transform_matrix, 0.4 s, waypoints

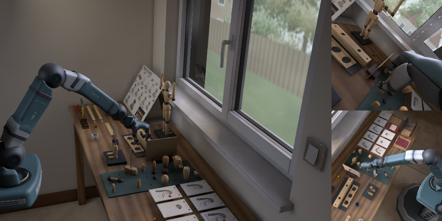R 615 263 145, 11 10 -99, 93 34 14, 17, tips 15 24 125, 16 70 126, 7 43 74. Base. Camera 342 -1376 1004, 21 90 -39, 98 -21 4
matrix: -0.350 0.930 0.109 0.615 0.935 0.341 0.099 0.263 0.055 0.137 -0.989 0.145; gripper: 0.017; thumb: 0.015 0.024 0.125; index: 0.016 0.070 0.126; middle: 0.007 0.043 0.074
base: 0.000 0.000 0.000

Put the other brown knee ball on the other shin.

matrix: 0.087 0.993 0.075 0.652 0.949 -0.105 0.297 0.188 0.303 0.046 -0.952 0.089
